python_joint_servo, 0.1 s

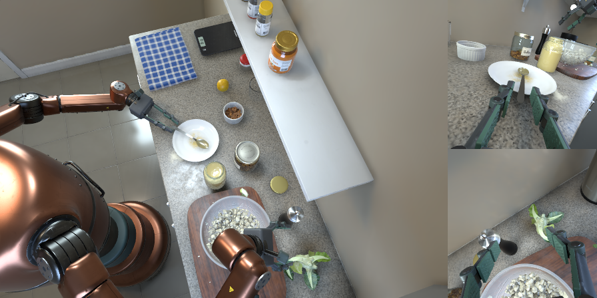R joints -42 68 63 114 -123 86 53, 310 -738 238, 37 -53 -77, -88 -47 -9, 92. L joints 45 25 -65 63 -30 46 -109, 562 -138 35, -5 -98 -18, -100 5 -1, 34. Torso joints 483. Camera 177 -589 1156, 32 17 -93, 47 -88 1
right.servo_j([-0.725, 1.187, 1.092, 1.982, -2.152, 1.501, 0.928])
right.gripper.move(0.092)
left.servo_j([0.793, 0.441, -1.138, 1.108, -0.516, 0.806, -1.908])
left.gripper.move(0.034)
torso.move(0.483)

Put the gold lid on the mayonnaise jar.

right.servo_j([-0.657, 1.247, 0.960, 2.018, -2.168, 1.447, 0.993])
left.servo_j([0.806, 0.512, -1.162, 1.267, -0.571, 0.673, -1.790])
left.gripper.move(0.074)
